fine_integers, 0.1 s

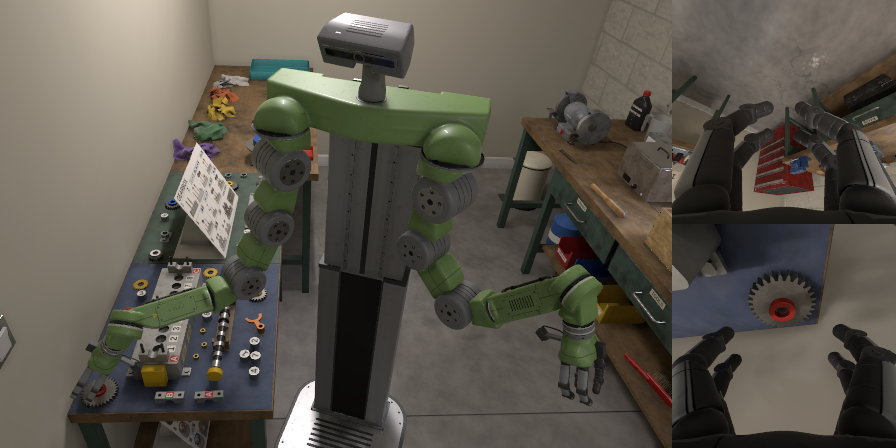R 438 -601 881, 11 -52 -85, 98 21 0, 110, tips 19 -63 146, 18 63 147, -18 63 147, -18 -62 147. L 282 569 1123, 18 33 -93, -88 47 0, 23, tips 19 19 147, 18 -20 146, -18 -20 147, -18 20 147. Base. Camera 1090 209 2023, -79 -20 -58, -28 96 5
43819,-60063,88105,16708,20772,-4773,10999,1895,-6333,14628,1842,6266,14652,-1842,6268,14691,-1842,-6209,14693,28172,56865,112267,-14356,24013,2766,2289,1886,1920,14673,1842,-1969,14644,-1842,-1992,14682,-1843,2016,14668,0,0,0

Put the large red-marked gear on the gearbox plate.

43821,-60023,87544,16705,20773,-4770,10955,1890,-6326,14632,1842,6238,14641,-1842,6301,14684,-1842,-6241,14687,28183,56865,112268,-14353,24001,2752,2285,1886,1900,14629,1842,-1913,14638,-1842,-1979,14686,-1842,2055,14670,1,0,0
